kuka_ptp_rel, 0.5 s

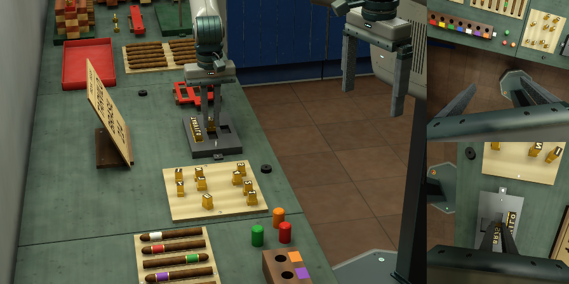R joints 98 56 -107 121 -92 79 -4, 512 -294 57, 0 0 -100, 93 -36 0, 17. L joints 120 51 -89 120 119 -101 72, 460 248 325, 0 0 -100, 0 -100 0, 128. Torso joints 703. Base. Camera 1361 1184 921, -44 -76 -48, -86 51 -3

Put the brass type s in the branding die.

R: PTP_REL {A1 -0.08, A2 -0.24, A3 0.05, A4 -0.02, A5 -0.02, A6 -0.02, A7 0.23}
R: GRIP(0.1)
